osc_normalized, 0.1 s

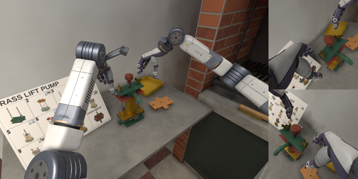R 657 -159 254, -6 21 -98, 94 33 1, 74, tips 15 4 125, 21 91 126, 4 94 125, -12 94 122, -28 94 108. L 659 41 258, -6 -19 -98, -92 39 -2, 76, tips 15 -1 125, 21 -92 125, 4 -92 125, -13 -92 122, -27 -94 107. Base. Camera 156 277 592, 68 -48 -55, -59 -81 -3

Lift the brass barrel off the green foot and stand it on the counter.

[0.009, -0.008, -0.041, 0.104, 0.028, -0.037, -0.38, 0.000, -0.009, -0.001, 0.000, 0.000, 0.000, 0.000, -0.008, 0.000, 0.000, 0.000, 0.000, 0.000, 0.000, 0.000, 0.007, 0.010, -0.041, -0.112, 0.033, 0.051, -0.32, 0.000, -0.008, 0.000, 0.000, 0.000, 0.000, 0.000, 0.000, 0.000, 0.000, 0.000, 0.000, 0.000, 0.000, 0.000, 0.000, 0.000, 0.000]
